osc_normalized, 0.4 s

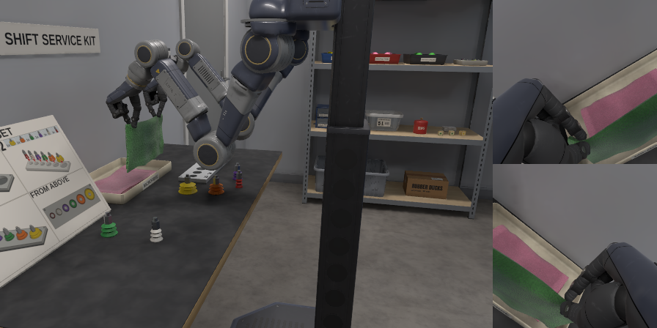R 513 -86 227, -2 8 -100, 99 12 -1, 0, tips 16 35 124, 17 50 124, 7 45 63, -10 43 56, -22 42 51. L 511 104 227, 0 -18 -98, -100 3 0, 0, tips 15 -30 124, 18 -45 124, 6 -45 63, -10 -43 56, -22 -42 51. Base. Camera -74 1158 448, 20 -94 -28, -98 -22 1

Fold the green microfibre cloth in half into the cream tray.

[-0.003, 0.012, 0.003, 0.000, 0.000, 0.000, 1.00, 0.000, 0.000, 0.000, 0.000, 0.000, 0.000, 0.000, 0.000, 0.000, 0.000, 0.000, 0.000, 0.000, 0.000, 0.000, -0.003, 0.012, 0.000, 0.000, 0.000, 0.000, 1.00, 0.000, 0.000, 0.000, 0.000, 0.000, 0.000, 0.000, 0.000, 0.000, 0.000, 0.000, 0.000, 0.000, 0.000, 0.000, -0.002, 0.000, 0.001]
